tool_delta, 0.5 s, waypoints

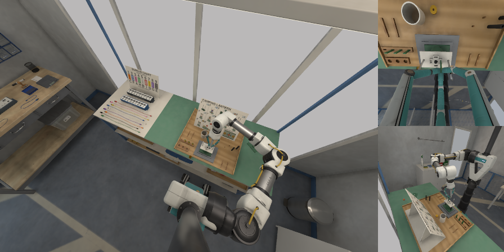R 165 960 336, -9 97 -20, 60 -11 -79, 0, tips 0 -7 199, 6 3 199, -3 1 198. Base. Camera 1135, 0 88 48, 100 0 0

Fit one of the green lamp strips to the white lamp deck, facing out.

R499499506500500500501t500509497i489491495m507496497 B500500500
